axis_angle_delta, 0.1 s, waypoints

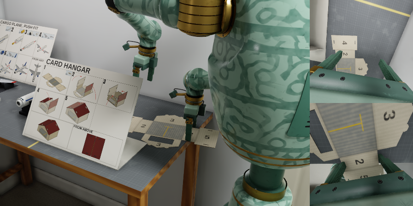R 347 97 833, 0 1 -100, 84 -54 0, 97. L 537 240 972, 8 8 -99, 71 -70 0, 110. Base. Camera -691 570 1460, 87 -27 -41, -28 -96 3

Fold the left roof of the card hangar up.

right position: -0.4 0.3 0.0; rotation: 0.63 0.75 -0.22 2.2; gripper: 11.0
left position: 0.0 0.0 0.0; rotation: 0.30 -0.14 0.94 0.2
base: -0.1 0.0 0.0
